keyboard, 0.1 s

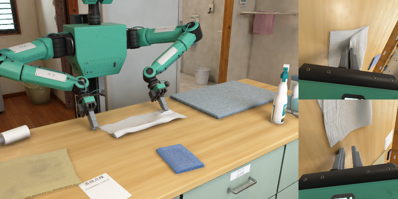R -242 520 1107, 38 70 -60, 38 -71 -59, 18. L 79 521 1306, 38 70 -60, 38 -71 -59, 2. Camera 543, 0 34 94, 100 0 0

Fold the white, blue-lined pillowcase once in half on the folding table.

R> r4 w1 z7 L> z2
